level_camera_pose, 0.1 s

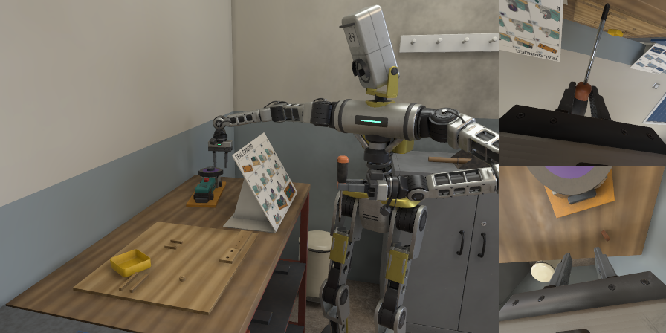R -147 511 1856, -2 100 -1, -99 -2 12, 42. L 266 369 1105, -99 0 16, -16 1 -99, 26. Base. Camera 584, 0 27 96, 100 1 0
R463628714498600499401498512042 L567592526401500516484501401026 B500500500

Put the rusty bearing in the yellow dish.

R461629714487599489410493543042 L567592526401500516484500401001
